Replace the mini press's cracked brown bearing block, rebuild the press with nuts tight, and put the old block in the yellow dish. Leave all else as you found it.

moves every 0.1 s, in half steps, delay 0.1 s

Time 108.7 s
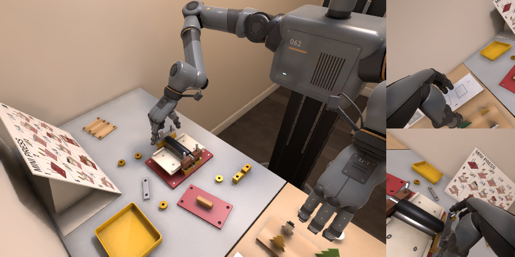C543 R468639396500600500421500439071t517487622i529605624m506544575r487540567e497571500 L554599300500600500571500571058t517490624i527416625m506416624r484415621e661551314

hold
Rt500505501i500499500
R500500500t500513502i499494501
Rt500517501i499489501
Rt500514501i499486501
Rt500503500i499488500
Rt501508501i500492502
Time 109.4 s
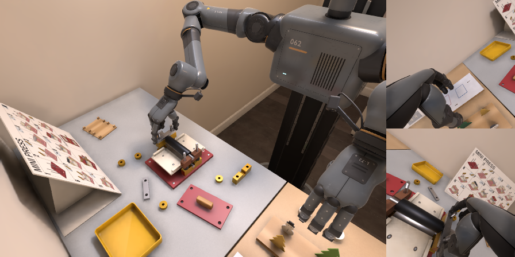C543 R468639396500600500421500439053t516500623i528596625m506544575r487540566e497571500 L554599300500600500571500571058t517490624i527416625m506416624r484415621e661551314

Rt502522500i499482502m500500497r500500497
Rt503535498i498471500
Ri498469499m500500497r500500497 L500500502
R500476500t503533497i497468498m500500497r500500497 L483504519
R498442500m500500497r500500497 L462508542
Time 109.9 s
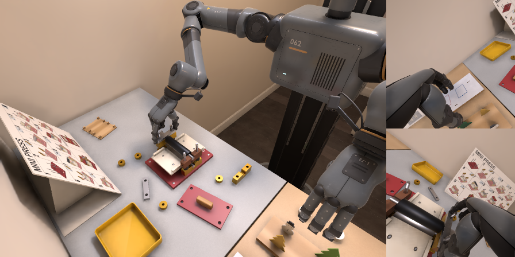C543 R468638396500600500421500439051t515502624i528595625m506544571r487541563e497570500 L554599300500600500571500571058t517490624i527416625m506416624r484415621e660552313

R498432500m500500497r500500497 L443512563
R498446500t505533497m500500497r500500497 L432514575
R488462504502494500500 L427516580
R473474508502486500500m500500497r500501498 L427518580
R454492515500478500500 L427518580
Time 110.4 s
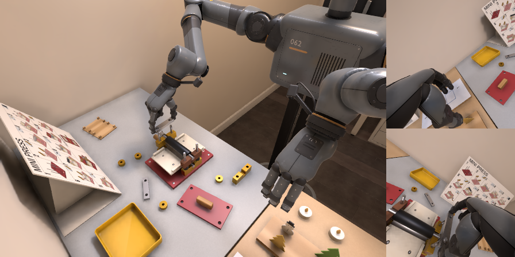C543 R466625397500600500423500436051t514502623i528595625m506544567r487541559e499560502 L537603319500600500571500571058t517490624i527416625m506416624r484415621e637556307

R438510521500470500500 L429520581
R433526524500466500500m500501498r500501499 L429522579
R433534522498466500500 L429520579
R434542520498466500500 L429522579
R436546520500466500500 L431524579
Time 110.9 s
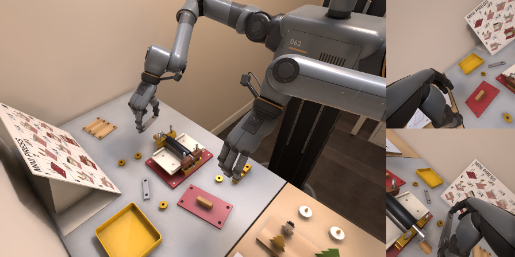C543 R450630402500600499444500417052t515502623i528595625m506545564r487542557e499561502 L518608340500600500571500571058t517490624i527416625m506416624r484415621e609559311

R440550519502466502500t506533497r500501499 L431526577
R444552518502466502500 L431528577
R450558518500466500500e480548473 L431530577
R454560517500466500500 L431532577
R462560514500468502500 L432536575
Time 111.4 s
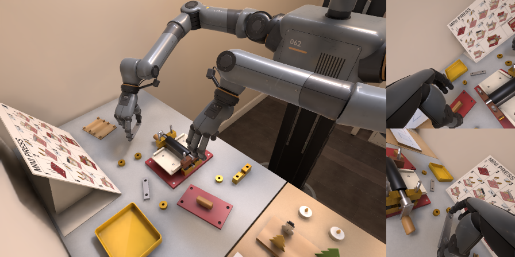C543 R434644406501600499473499404052t516502624i528595625m506545563r486543556e494575495 L498616361500600499571500571058t517490624i527416625m506416624r484415621e584563325

R472558512500470502500 L434540575
R483548507500480502500 L436546572502500502500
R494534503 L441556567
R500520500 L455558549
L472556530
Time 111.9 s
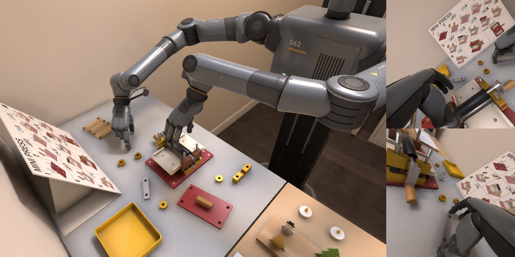C543 R428657408500600499491499400052t516502624i528595625m506545563r486543556e492585489 L481629381501600500571500571058t517490624i527416625m506416624r484415621e568569345

L488538512
L496516503
hold
hold
Rt506533497
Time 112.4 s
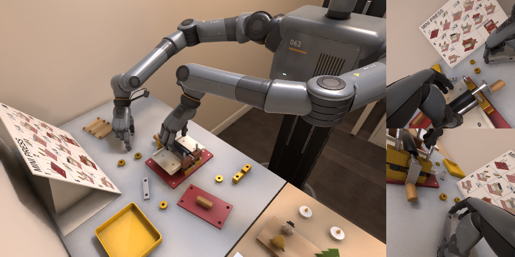C543 R428658408500600499490499400052t516502624i528595625m506545563r486543556e492585489 L478636383500600500571500571058t517490624i527416625m506416624r484415621e567572348

hold
hold
L502500498
hold
hold
